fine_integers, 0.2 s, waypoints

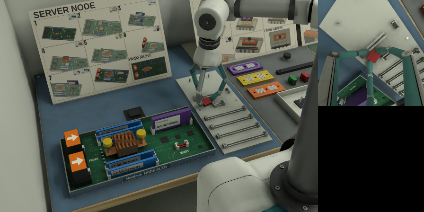R 582 -157 857, 0 0 -100, -96 -29 0, 31, tips 0 -19 198, 22 10 198, -21 9 198. Camera -167 242 1575, 71 -23 -66, -33 -94 -2
58228,-15657,85711,25208,-18747,-9,3115,0,-1912,19794,2171,981,19792,-2117,892,19836

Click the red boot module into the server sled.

58410,-15560,86478,25228,-18754,-16,1516,0,-1934,19800,1523,838,19679,-1373,825,19693
